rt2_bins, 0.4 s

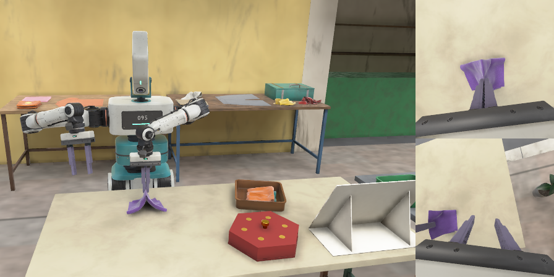R 466 -274 981, 25 8 -97, -34 -93 -16, 59. L 484 -12 888, 0 0 -100, -4 -100 0, 2. Base. Camera 2008 -117 1606, -93 23 -30, 23 97 4

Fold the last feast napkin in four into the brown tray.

0 128 128 128 128 128 128 137 128 128 132 128 128 126 255 128 128 128
